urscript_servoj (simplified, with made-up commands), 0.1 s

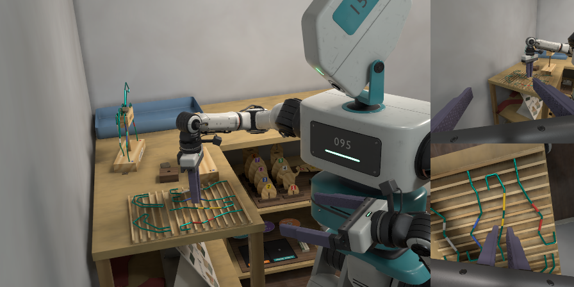R joints -51 58 62 123 -103 106 -125, 231 -508 876, 0 0 -100, 76 65 0, 17. L joints 14 21 6 135 -83 82 -24, 349 54 1088, 16 -98 -15, -98 -17 8, 128. Torso joints 335. Base. Camera 1066 683 1639, -57 -73 -37, -77 64 -7
right: servoj([-0.8923, 1.0160, 1.0779, 2.1546, -1.7959, 1.8419, -2.1886])
right: rq_move(221)
left: servoj([0.2455, 0.3696, 0.1096, 2.3639, -1.4493, 1.4371, -0.4182])
left: rq_move(0)
set_torso([0.335])
set_base([0.000, 0.000, 0.0000])

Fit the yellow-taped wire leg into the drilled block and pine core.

right: servoj([-0.9015, 1.0009, 1.0476, 2.1558, -1.8212, 1.8097, -2.2045])
set_base([0.000, 0.000, 0.0001])
